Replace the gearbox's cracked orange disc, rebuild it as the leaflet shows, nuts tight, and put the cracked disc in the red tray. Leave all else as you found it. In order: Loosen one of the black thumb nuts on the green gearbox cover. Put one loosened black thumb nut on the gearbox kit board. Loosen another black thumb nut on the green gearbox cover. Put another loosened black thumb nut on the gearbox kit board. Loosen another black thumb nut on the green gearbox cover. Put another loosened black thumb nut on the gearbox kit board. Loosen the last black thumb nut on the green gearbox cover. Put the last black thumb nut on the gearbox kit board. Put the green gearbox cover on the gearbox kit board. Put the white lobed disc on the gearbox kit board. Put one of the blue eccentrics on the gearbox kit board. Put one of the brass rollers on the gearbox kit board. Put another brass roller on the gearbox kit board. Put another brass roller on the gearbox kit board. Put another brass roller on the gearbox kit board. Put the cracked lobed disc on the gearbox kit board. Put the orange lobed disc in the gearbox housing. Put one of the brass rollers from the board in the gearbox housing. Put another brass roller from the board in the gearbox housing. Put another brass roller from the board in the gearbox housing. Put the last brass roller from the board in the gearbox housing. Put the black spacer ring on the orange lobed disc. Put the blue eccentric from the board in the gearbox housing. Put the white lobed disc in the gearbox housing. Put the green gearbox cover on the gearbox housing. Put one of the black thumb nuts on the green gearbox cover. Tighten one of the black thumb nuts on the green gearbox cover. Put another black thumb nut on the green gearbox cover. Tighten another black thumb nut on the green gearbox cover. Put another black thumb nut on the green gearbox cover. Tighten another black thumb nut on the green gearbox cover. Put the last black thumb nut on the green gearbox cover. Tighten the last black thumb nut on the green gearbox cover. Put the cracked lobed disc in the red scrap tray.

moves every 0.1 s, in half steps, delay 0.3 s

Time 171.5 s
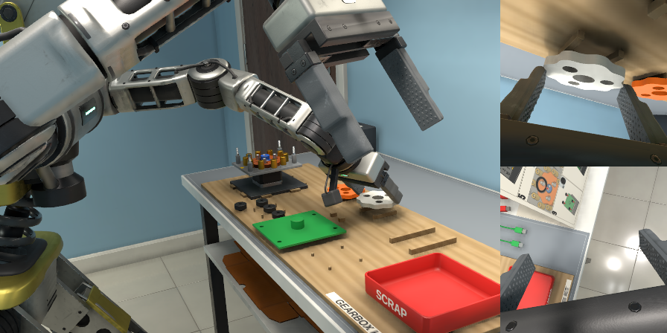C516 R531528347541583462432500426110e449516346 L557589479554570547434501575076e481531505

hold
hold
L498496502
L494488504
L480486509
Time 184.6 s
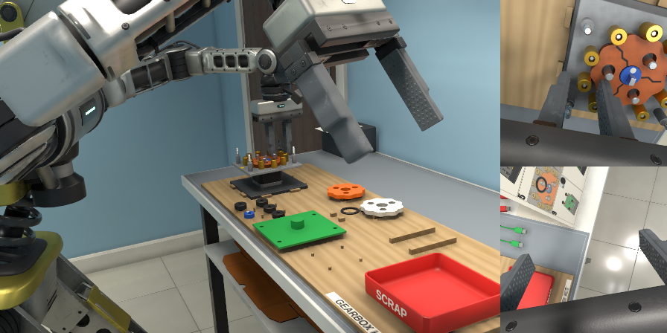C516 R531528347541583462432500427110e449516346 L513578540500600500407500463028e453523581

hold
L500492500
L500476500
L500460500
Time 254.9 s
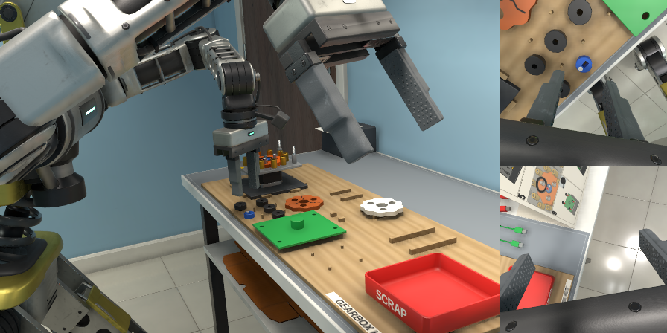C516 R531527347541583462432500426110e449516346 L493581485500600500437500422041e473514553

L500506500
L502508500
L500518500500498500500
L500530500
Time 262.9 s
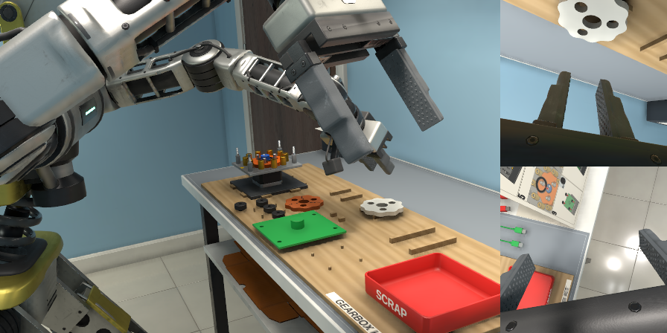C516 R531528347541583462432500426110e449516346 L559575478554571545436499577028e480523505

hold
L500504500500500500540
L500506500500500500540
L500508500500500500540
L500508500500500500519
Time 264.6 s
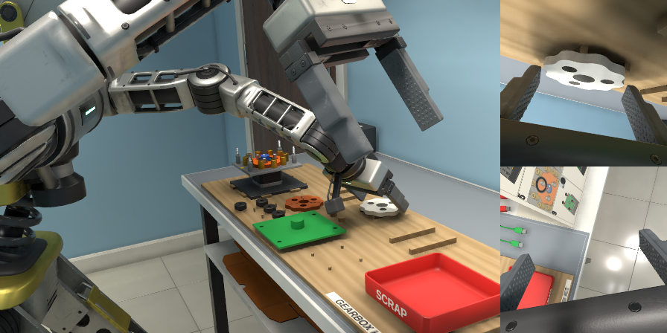C516 R531528347541583462432500427110e449516346 L559590478555571545436500577086e480532504

hold
L500498500
L500484500
L500462500
L500434500
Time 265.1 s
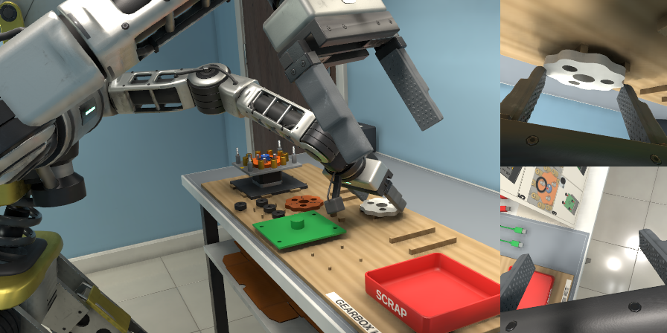C516 R531528347541583462432500426110e449516346 L559590478555571545436500577076e480532504

L498412502
L487400513
L475404527e496428550
L454434548e493428578
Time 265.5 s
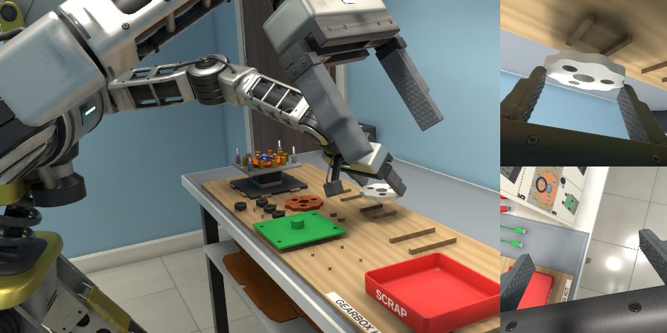C516 R531528347541583462432500427110e449516346 L559577478555571545436500577076e481525506

L437468565e490442598
L424490579e483456609
L416498586e475464611
L412502590e467470609
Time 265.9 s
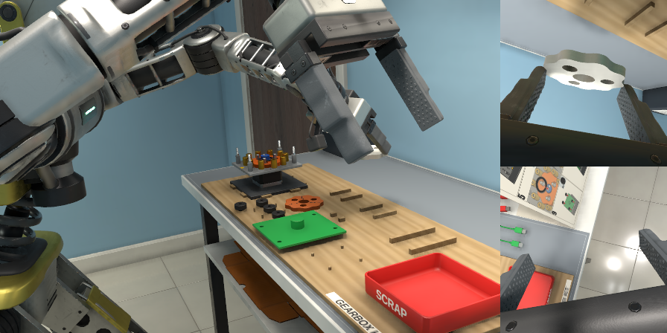C516 R531528347541583463432500426110e449516345 L550563488555570545437500578076e479511522

L410504592e459476604
L410504592
L412502592
L414502590
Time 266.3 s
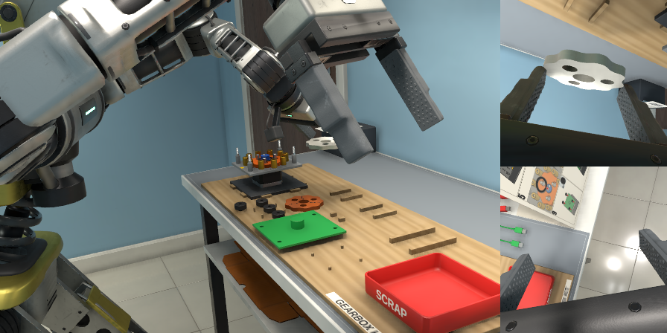C516 R531528347541583463432500426110e449516346 L529562509555570545437500578076e473504545

L414504586
L427512575
L441520559
L464530538e475512531
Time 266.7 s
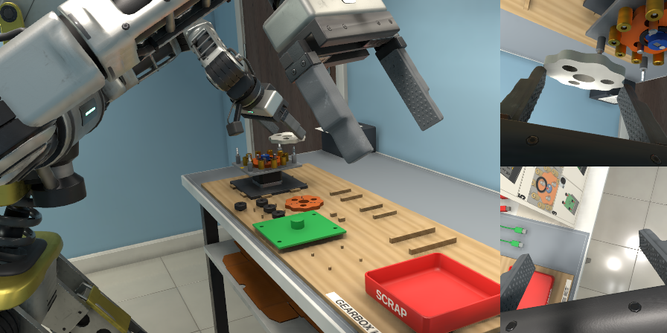C516 R531528347541583463432500426110e449516346 L511562527555570545437501578076e460503566

L483534517
L496532504
L500526500
L500516500
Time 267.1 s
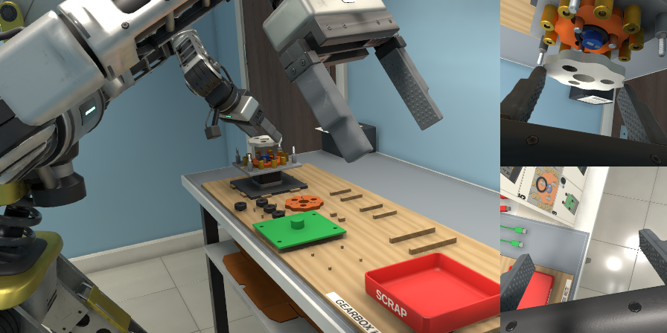C516 R531527347541583462432500427110e449516345 L505569534555571545436500577076e454506574

L500510500
L500506500
L500504500
hold
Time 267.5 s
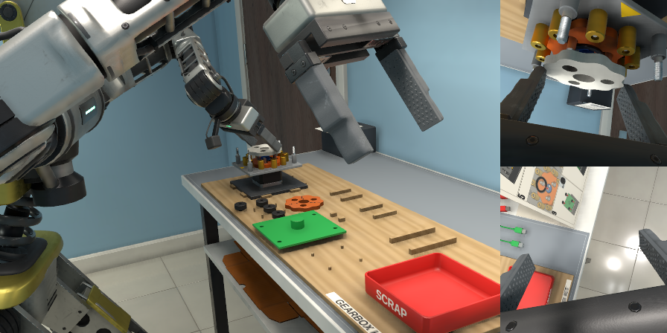C516 R531528347541583462432500427110e449516345 L505572534555571545436500577076e455508574

hold
L500502500500498500500
L500504500498498498500
L500504500498498498500
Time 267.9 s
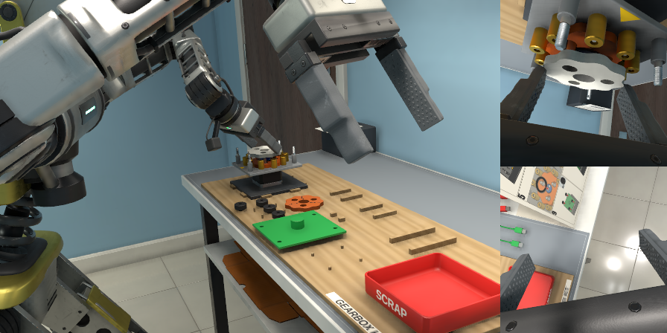C516 R531528347541583462432500427110e449516345 L505572534555571545436500577076e455508574

L500504500498498500500
hold
hold
hold
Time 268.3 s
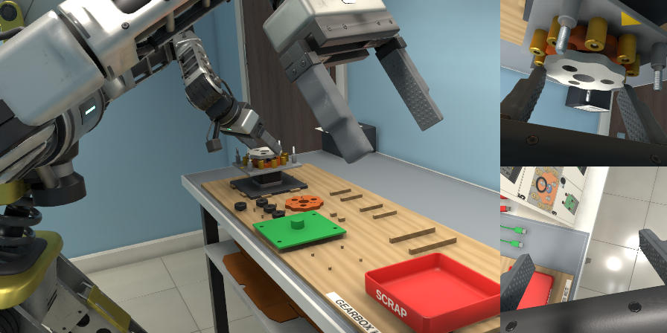C516 R531527347541583462432500426110e449516345 L505573534554571545435501576076e456508574

L498502500
hold
hold
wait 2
L502502500
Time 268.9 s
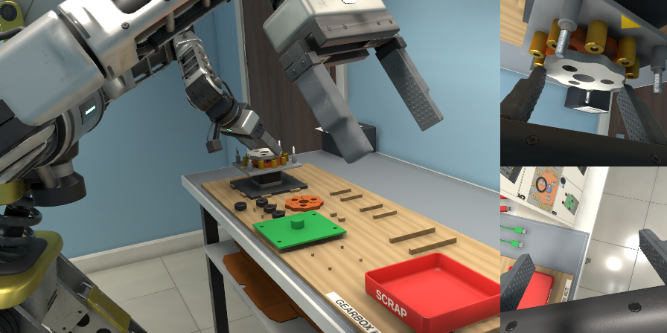C516 R531528347541583462432500426110e449516345 L505573534554571545435501576076e456509574

hold
L500502500
L498502500
hold
L500502500
hold
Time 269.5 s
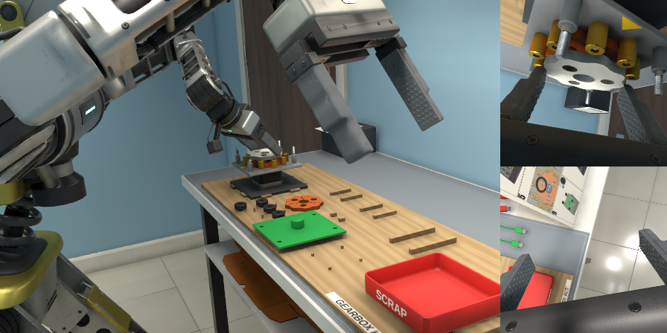C516 R531528347541583462432500426110e449516345 L505574534554571545435501576076e456509574

hold
L500502500
L500504500
L500506500
L500506500
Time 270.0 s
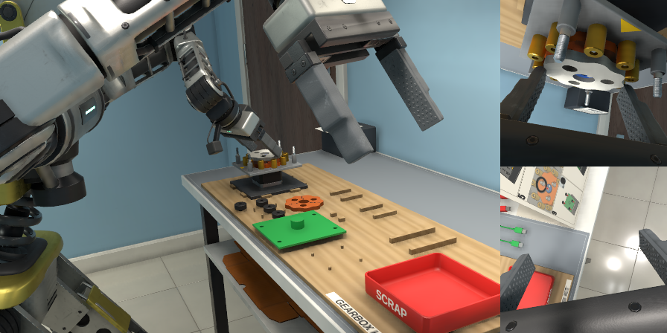C516 R531528347541583462432500427110e449516345 L505574534554571545435501576076e456509574

L500504500
hold
hold
L500502500500500500514
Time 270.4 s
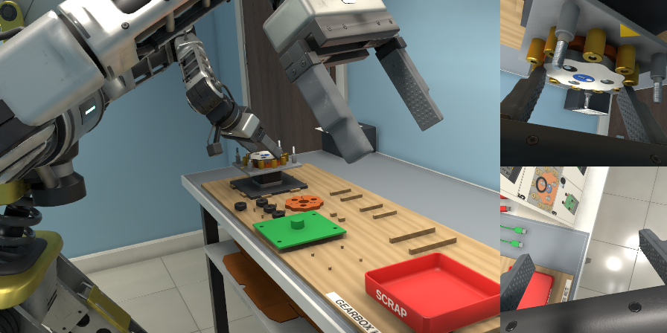C516 R531527347541583462432500426110e449516345 L505575534554571545435501576076e457510574

L500502500500500500511
hold
hold
L500490500
L500470500
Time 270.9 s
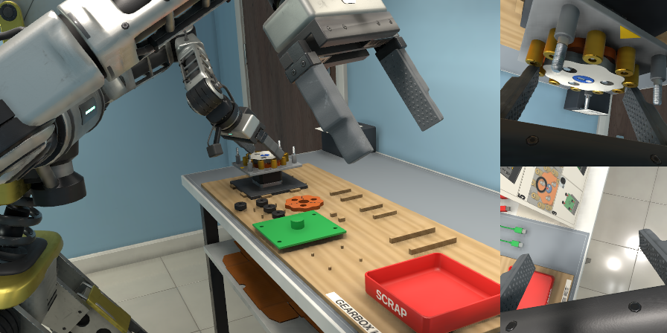C516 R531528347541583462432500427110e449516345 L505576534554571545435501576087e457510574

L503450488498494502500
L505440470494484506500
L509452442487470511500e537464442
L510478416479458517500e558476414
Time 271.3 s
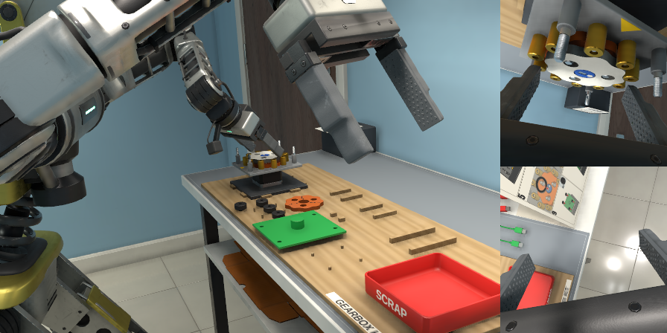C516 R531528347541583462432500427110e449516345 L505571534554571545435501576087e456507573

L513496394473448521500
L513504384469444519500
L515506381467444515500
L515506379466444510500e542520418
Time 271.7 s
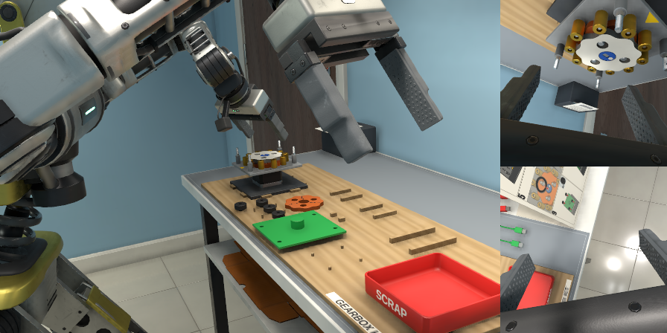C516 R531528347541583462432500427110e449516346 L507563520535581548418502557087e466502557

L519504379462444508500e534520421
L521504377462442504500e525520427
L523506379462442498500
L525508379464444494500
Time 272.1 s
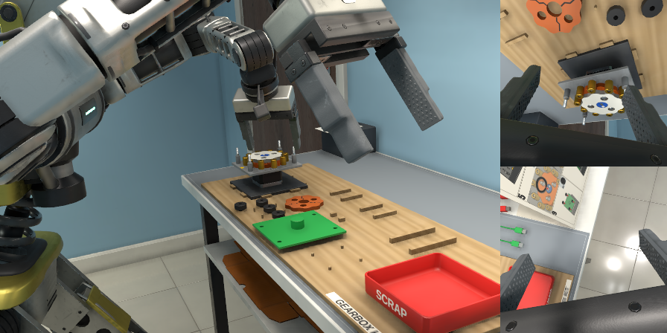C516 R531527347541583462432500427110e449516346 L510564491505595532401501513087e476507538

L523524395468452493500
L520550421476464493500
L514562455484478493500e509530486
L509554482492490496500
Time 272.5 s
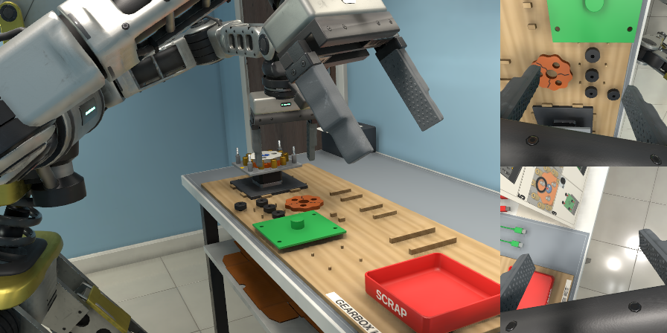C516 R531527347541583462432500427110e449516346 L514566468497600510403500476087e480512524

L504534496
L502516502
hold
hold
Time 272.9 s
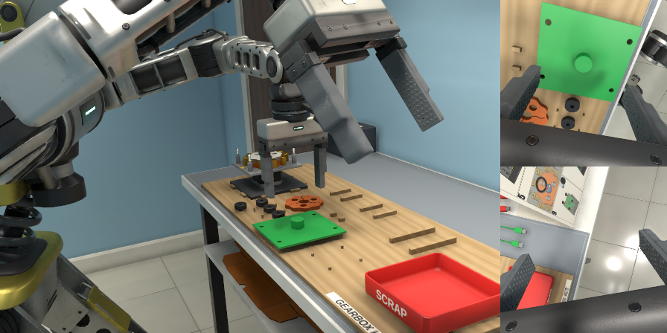C516 R531528347541583462432500427110e449516346 L516577459499600500407499463087e481518522

L500500500
L500502500500500500460
L500504500500500500460
L500506500500500500467
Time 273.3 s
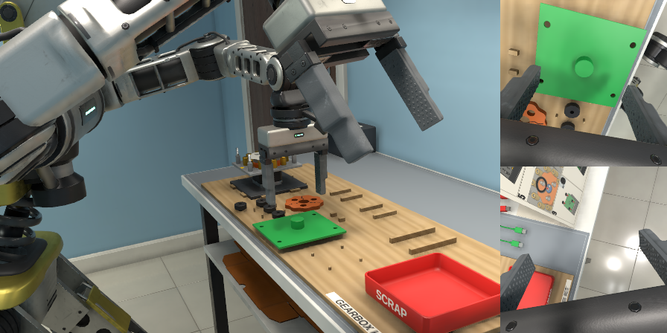C516 R531528347541583462432500426110e449516346 L516578459500600500407500463087e481518522

L500506500
L500514500
L500526500
L500536500
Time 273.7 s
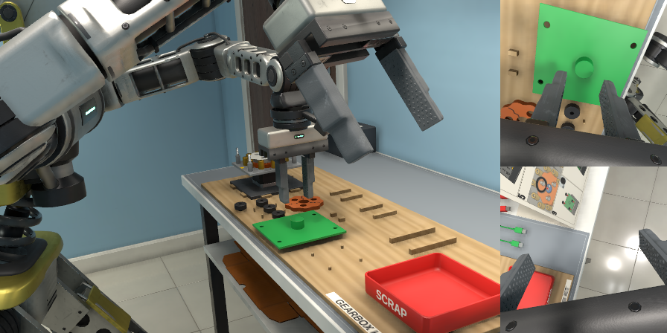C516 R531528347541583462432500426110e449516346 L516579459500600500407500463036e481519522

L500542500
L500540500
L498532500
L500520500
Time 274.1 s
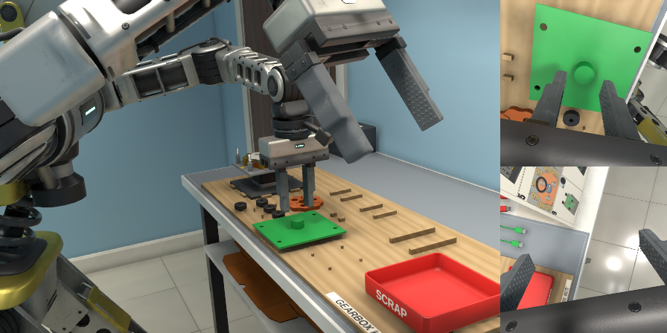C516 R531528347541583462432500426110e449516346 L516586459500600500407500463036e482522522

hold
hold
hold
L500500500500500500464
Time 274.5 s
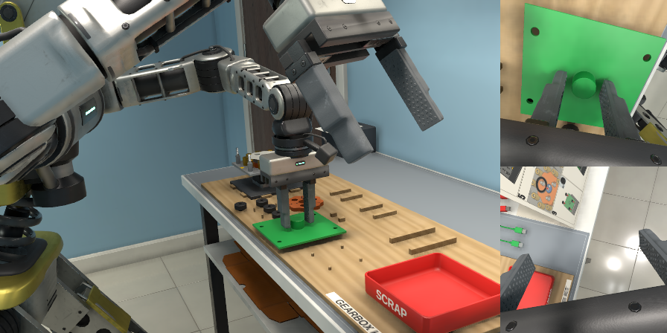C516 R531528347541583462432500426110e449516346 L516591459500600500407500463036e482525522

hold
hold
hold
L500490500
L500472500e498480498
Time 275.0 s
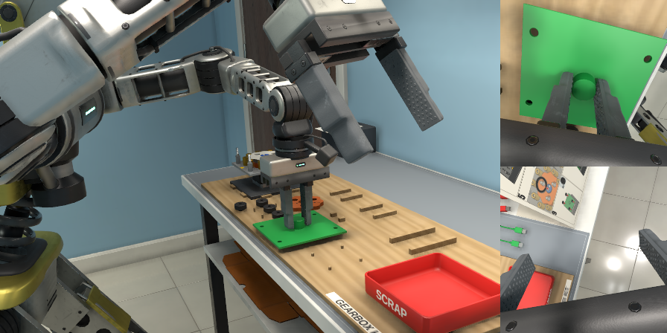C516 R531528347541583462432500427110e449516346 L516591459500600500407500463023e482525522

L500446500e496468500
L500422502e492456504
L500402508
L497392516
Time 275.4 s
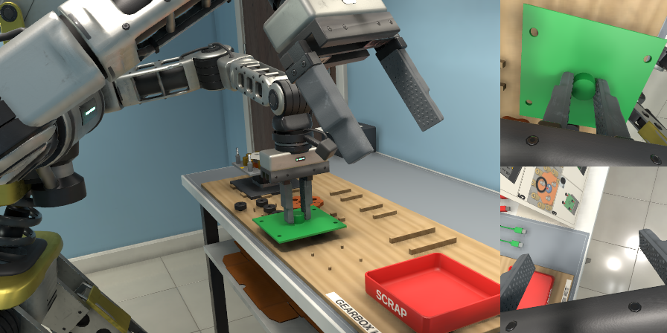C516 R531528347541583462432500427110e449516346 L516583459500600500407500463023e482522522

L492408542
L487440577
L481472605e476480601
L479490619e469488609
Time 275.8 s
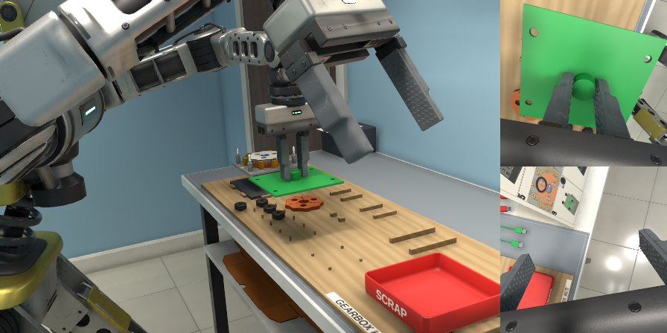C516 R531528347541583463432500427110e449516346 L515563466500600500407500463023e479512526

L479500623e461500612
L478502625e455506606
L478502625e448510600
L478500625e442512594
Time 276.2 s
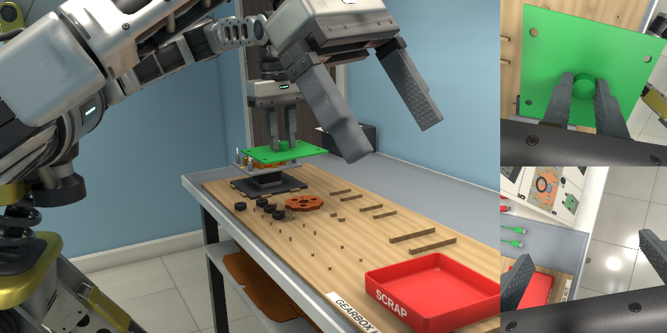C516 R531527347541583463432500426110e449516346 L511560491500600499407500463023e473509549

L479502621e438516585
L479502617e437516575
L484508601e443518560
L487518577e456516542
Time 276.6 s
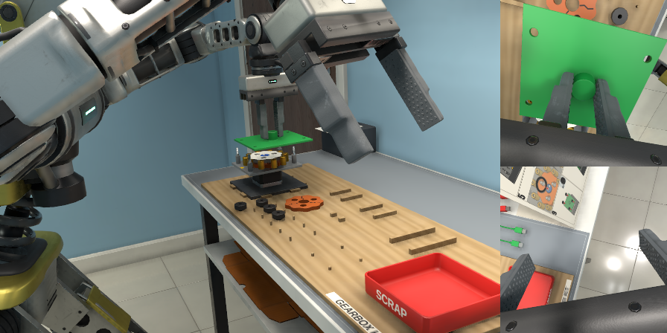C516 R531527347541583463432500426110e449516345 L507561517500600499407500463023e461512570

L492528548e473518527
L497530522
L500526506
hold
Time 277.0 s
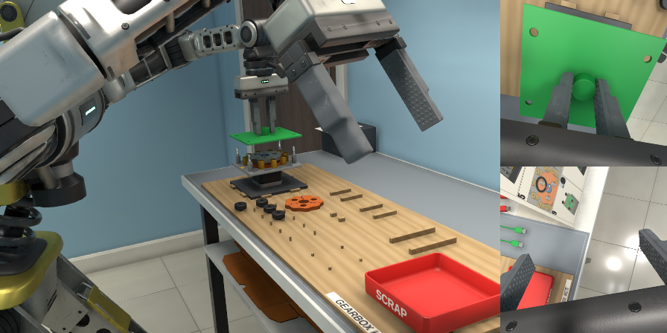C516 R531527347541583462432500426110e449516345 L504564531500600500407500463023e451516580

hold
hold
L500506500
L500512500
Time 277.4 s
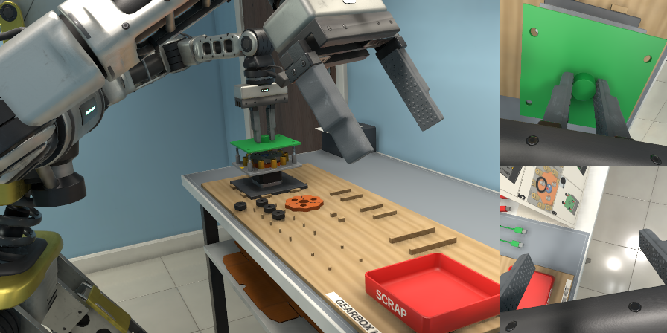C516 R531528347541583462432500426110e449516345 L504567532500600500407500463023e451517581

L498514500
L500512500
L500514500
L500518500
L500518500
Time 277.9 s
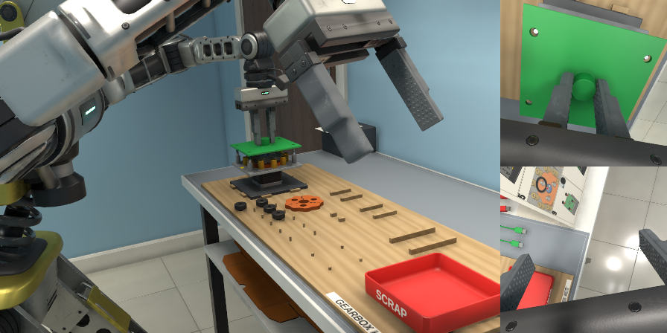C516 R531528347541583462432500426110e449516345 L504570532500600500407500463023e451518581

L500516500
L500510500
hold
hold
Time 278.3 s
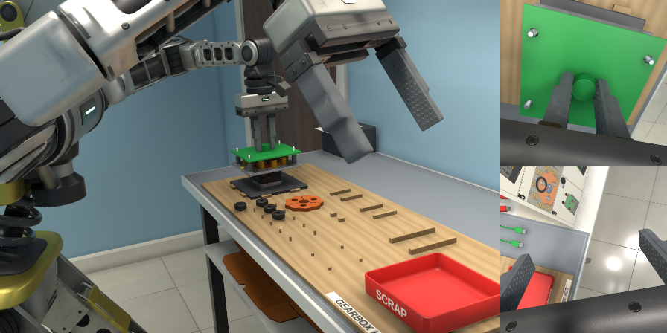C516 R531528347541583462432500426110e449516345 L504574532500600500407500463023e451520581

L500502500500500500515
L500502500500500500513
hold
hold
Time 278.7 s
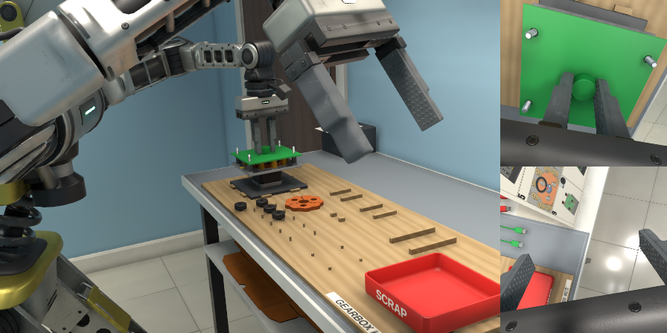C516 R531528347541583462432500426110e449516345 L504574532500600500407500463031e451520581

L500490500
L500470500
L501456486
L500454466
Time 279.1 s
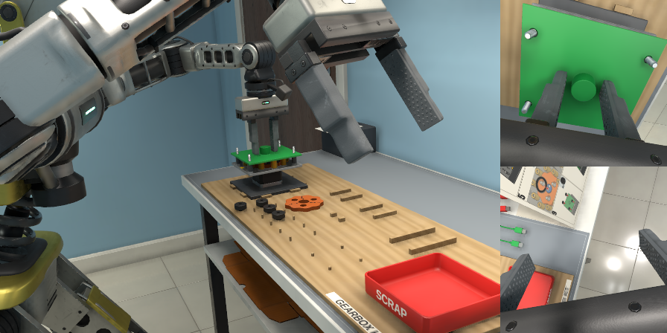C516 R531528347541583462432500427110e449516345 L504574532500600500407500463036e451520581

L501466440e529472469
L502484414e544474454
L503496396e553478442
L501500386
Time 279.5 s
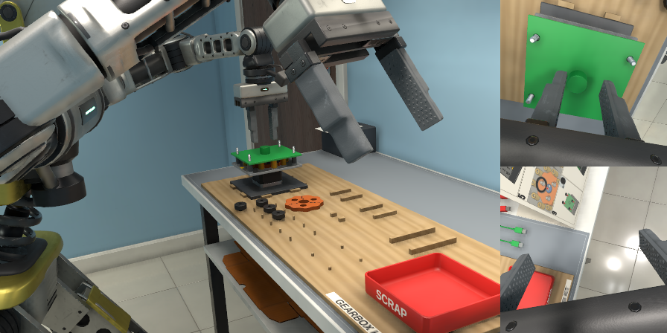C516 R531527347541583462432500427110e449516345 L504565523500600500407500463036e455515577

L501506384
L501520390
L502542414
L500566446e528520461
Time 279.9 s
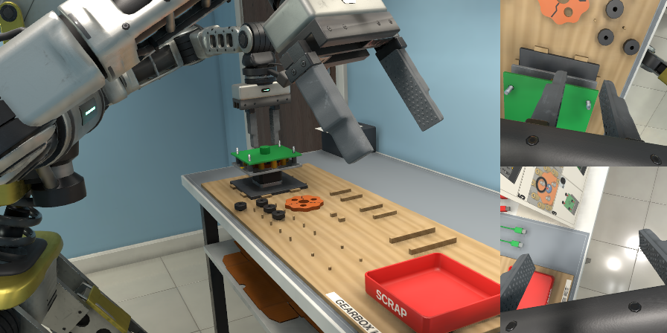C516 R531527347541583462432500427110e449516346 L504566499500600500407500463036e467512563

L499570476
L500556492
L500534498
hold
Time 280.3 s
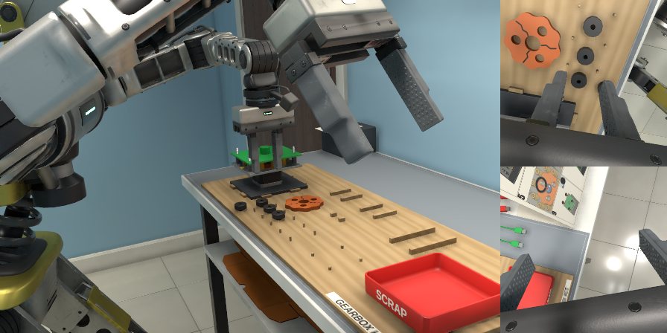C516 R531528347541583462432500427110e449516346 L504577489500600500407500463036e473516553

hold
hold
L500520500
L500540500
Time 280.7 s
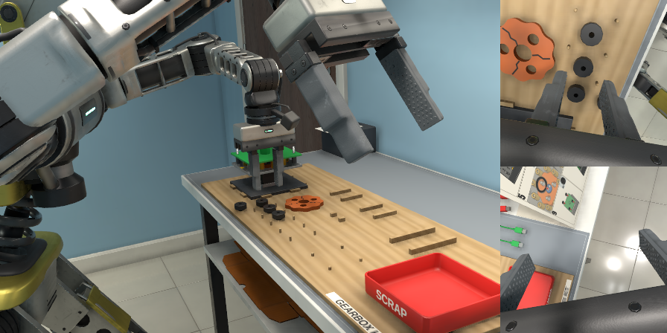C516 R531527347541583462432500426110e449516346 L504581488500600500407500463036e474518553

L500550502
L500544500
L500536500
L500526500
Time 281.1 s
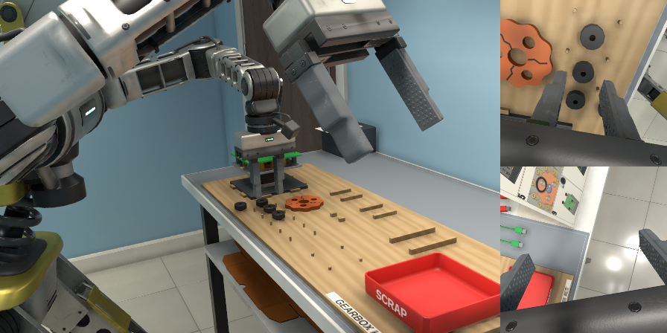C516 R531528347541583462432500426110e449516346 L504588489500600500407500463036e475521553

L500514500
hold
hold
L500500500500500500478
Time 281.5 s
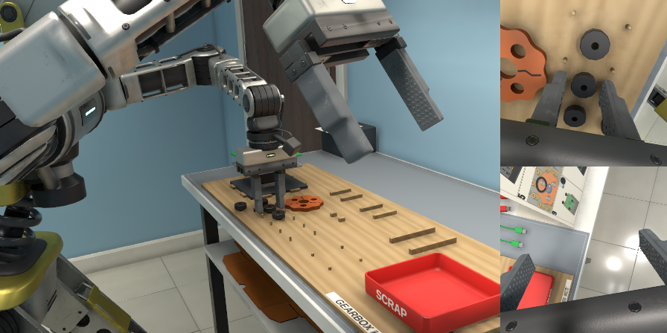C516 R531528347541583462432500426110e449516346 L504594489500600500407500463036e475525553

hold
hold
hold
L500496500
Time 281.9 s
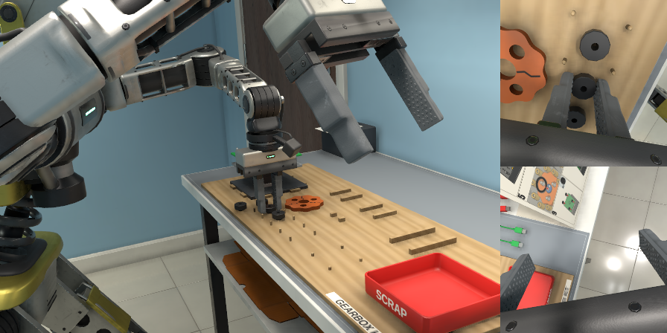C516 R531528347541583462432500427110e449516346 L504594488500600500407500463023e475525553

L500482500
L500464500e496474500
L500442500
L500424500
L500404500
L500390502500498500500
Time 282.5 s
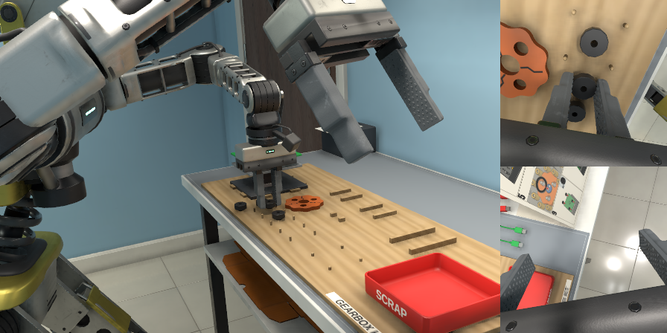C516 R531528347541583462432500427110e449516346 L504586488500600500407500463023e474520553

L495392514500486500500e480446505
L491406528500470500500
L484442543500452500500
L480478553500440502500
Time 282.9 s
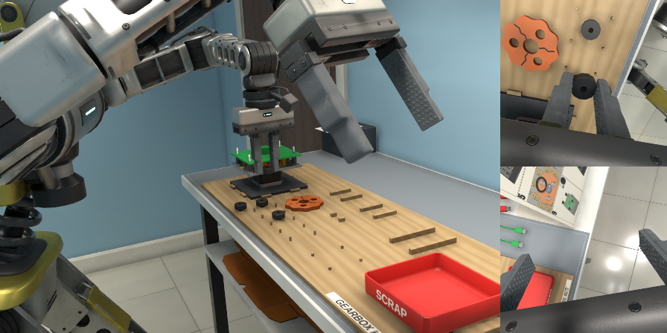C516 R531528347541583462432500427110e449516346 L504565490500600500409500459023e471510554

L479498559500434502500
L479500561500434500500e460492548
L479500561502434500500
L479500561500432500500
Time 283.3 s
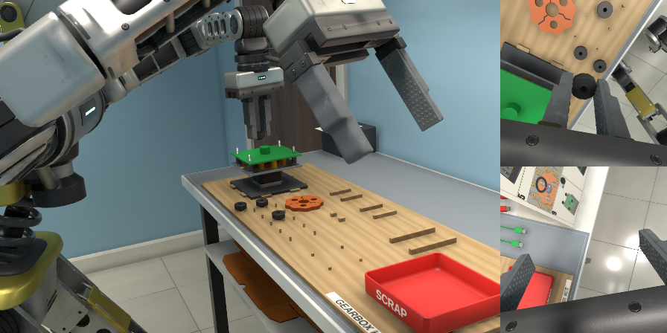C516 R531528347541583462432500426110e449516346 L500557500500600499433500426023e464507563

L479502561500432502500
L479500561500432502500
L479500561500432500500e452500538
L479500561500432500500
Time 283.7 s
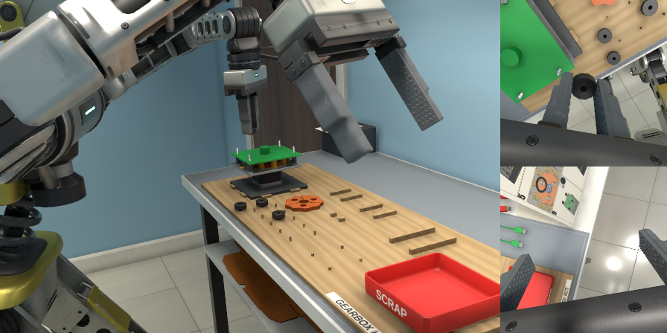C516 R531528347541583463432500427110e449516345 L496557512501600499471500404023e455506573

L479500559500434500500
L479502559502436500500
L482506553502442500500
L484512543500452502500
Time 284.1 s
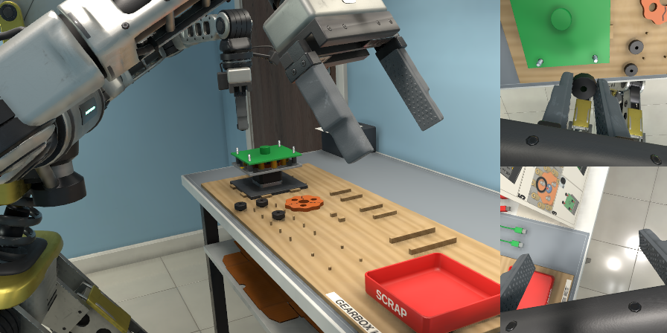C516 R531527347541583463432500426110e449516345 L492557525500600499520499402023e445508582

L491522528500468502500
L495530514500484500500
L498522504
hold
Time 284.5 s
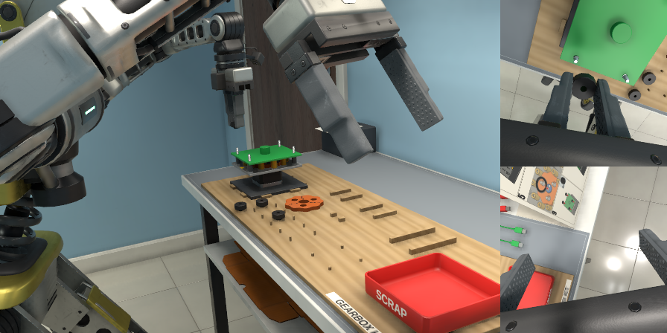C516 R531527347541583462432500426110e449516345 L488560536500600499558500419023e438511587

hold
hold
L500520498
L500538498e502506500
